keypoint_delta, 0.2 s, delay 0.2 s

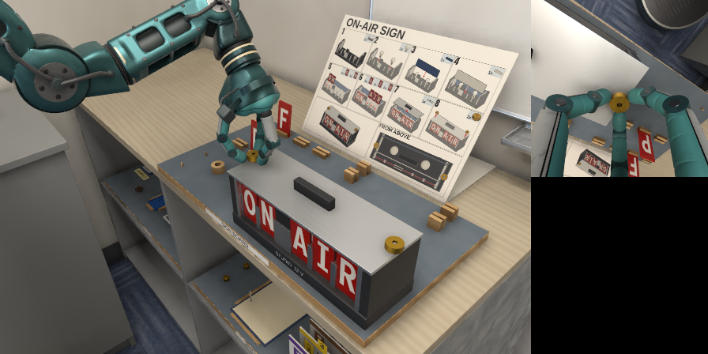R -45 403 660, -1 100 0, -64 0 76, 25, tips 0 -21 152, 18 10 152, -18 10 151. Base. Camera 555, -3 57 82, 100 6 0

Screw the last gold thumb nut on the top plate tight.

R500500498521500536480500465t500499500i502501500m499501500 B500500500
